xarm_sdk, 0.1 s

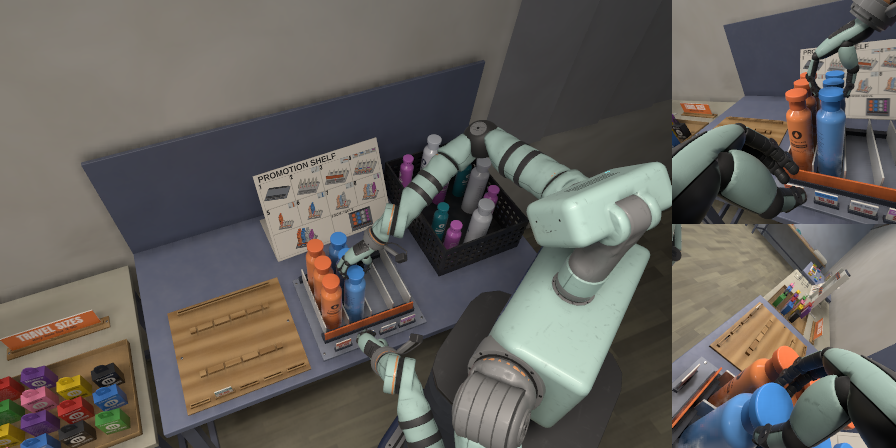R 442 -11 237, 0 0 -100, 64 77 0, 38, tips 13 13 105, 21 64 105, 5 63 105. L 291 107 225, 8 -57 -82, -99 -16 1, 13, tips 13 -27 104, 20 -52 106, 6 -52 105. Base. Camera 48 576 1348, 38 -49 -79, -80 -60 -1
right.set_servo_cartesian([441.9, -11.2, 236.9, -179.9, 0.1, 140.0])
right.set_gripper_position(402)
right.move_thumb(12.9, 12.8, 104.7)
right.move_index(20.5, 63.7, 105.3)
right.move_middle(5.2, 63.4, 105.4)
left.set_servo_cartesian([291.3, 107.4, 225.1, 179.3, -35.3, -80.6])
left.set_gripper_position(132)
left.move_thumb(12.7, -27.0, 104.5)
left.move_index(19.9, -52.0, 105.6)
left.move_middle(5.6, -52.2, 105.1)
base.move(0.0, 0.0, 0.0)

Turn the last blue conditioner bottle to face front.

right.set_servo_cartesian([441.6, -11.4, 240.5, -179.9, 0.0, 130.0])
right.set_gripper_position(248)
right.move_thumb(15.4, 40.8, 97.5)
right.move_index(18.2, 48.6, 102.2)
right.move_middle(5.0, 49.5, 101.2)
left.set_servo_cartesian([290.8, 107.2, 225.4, 179.4, -35.3, -80.6])
left.set_gripper_position(131)
left.move_thumb(12.8, -26.8, 104.5)
left.move_index(19.9, -52.1, 105.5)
left.move_middle(5.6, -52.3, 105.1)
base.move(-0.1, 0.0, 0.0)
